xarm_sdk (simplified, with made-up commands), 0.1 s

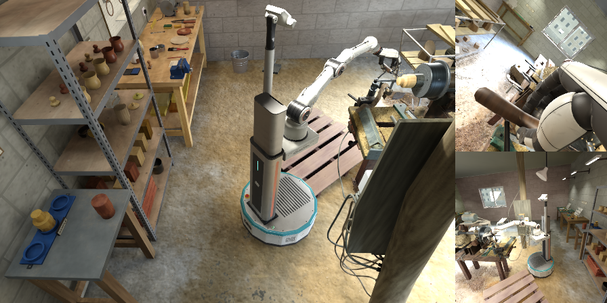R 971 27 270, 25 -24 -94, 84 -42 33, 26, tips 22 39 176, 30 86 178, 6 86 177, -17 81 172, -39 84 155. Base. Camera -969 -939 1387, 34 60 -72, 84 -53 -5
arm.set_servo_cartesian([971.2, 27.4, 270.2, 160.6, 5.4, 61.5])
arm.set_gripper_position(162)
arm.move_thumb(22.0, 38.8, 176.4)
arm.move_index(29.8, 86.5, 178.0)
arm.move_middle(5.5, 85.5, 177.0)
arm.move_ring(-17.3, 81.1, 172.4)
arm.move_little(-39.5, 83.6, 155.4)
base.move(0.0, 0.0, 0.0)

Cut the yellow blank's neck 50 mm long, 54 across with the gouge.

arm.set_servo_cartesian([970.0, 22.0, 272.0, 160.4, 5.6, 61.4])
arm.set_gripper_position(70)
arm.move_thumb(15.8, 64.8, 168.4)
arm.move_index(29.1, 69.9, 172.1)
arm.move_middle(6.0, 76.6, 173.0)
arm.move_ring(-17.6, 78.7, 171.6)
base.move(0.0, -0.1, 0.0)
